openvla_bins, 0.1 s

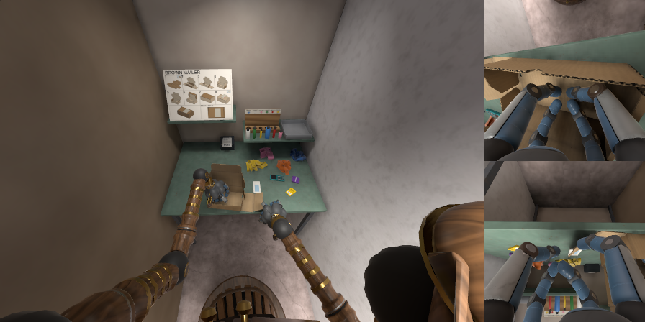R 160 279 960, -4 -2 100, -73 -68 -4, 2, tips 0 -25 179, 47 0 179, 0 -3 152, -25 0 179. L -121 241 1066, 34 57 74, -73 66 -17, 20, tips 0 18 177, 21 0 179, 0 -21 179, -21 0 179. Base. Head -8 47. Camera 974, 0 -68 -74

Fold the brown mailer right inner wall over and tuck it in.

127 131 131 130 129 129 0 128 128 128 128 128 128 128 126 125 128 128 128 128 128 128 128 128 128 58 128 128 128 128 128 128 128 128 128 128 128 128 128 128 128 128 128
